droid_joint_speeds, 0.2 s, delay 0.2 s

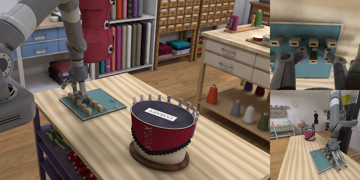R joints -20 57 16 90 -34 42 -45, 566 319 812, 0 0 -100, 13 99 0, 18, tips 0 -24 176, 30 125 157, 0 18 178, -30 124 157. Torso joints 820. Base. Camera -200 -898 1520, 63 65 -42, 73 -68 4

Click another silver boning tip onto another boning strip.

[0.00, 0.00, 0.00, 0.00, 0.00, 0.00, 0.00, 1.00, 0.000, -0.008, -0.002, 0.000, 0.000, 0.000, 0.000, 0.006, -0.004, 0.000, 0.000, 0.000, 0.000, 0.000, 0.000, 0.00]
